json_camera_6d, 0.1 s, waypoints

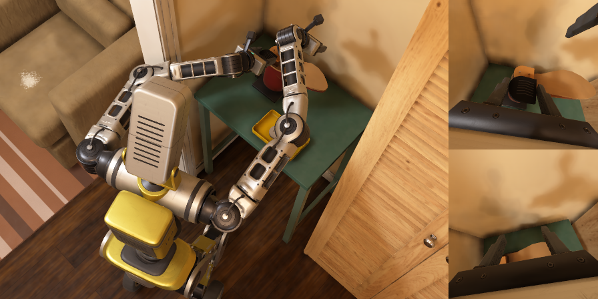R 297 -358 1656, 50 -12 86, 70 63 -32, 73. L 143 -325 1722, 57 -28 77, 73 61 -31, 56. Base. Camera 2399, -1 -45 -89
{"right": {"position": [0.297, -0.358, 1.656], "rotation": [0.501, -0.765, -0.405, 0.705, 0.632, -0.322], "gripper": 0.073}, "left": {"position": [0.143, -0.325, 1.722], "rotation": [0.388, -0.741, -0.549, 0.726, 0.612, -0.314], "gripper": 0.056}, "base": [0.000, 0.000, 0.000]}

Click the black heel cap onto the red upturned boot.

{"right": {"position": [0.297, -0.357, 1.656], "rotation": [0.503, -0.767, -0.397, 0.704, 0.631, -0.326], "gripper": 0.073}, "left": {"position": [0.169, -0.348, 1.734], "rotation": [0.386, -0.741, -0.550, 0.725, 0.612, -0.315], "gripper": 0.046}, "base": [0.000, 0.000, 0.000]}
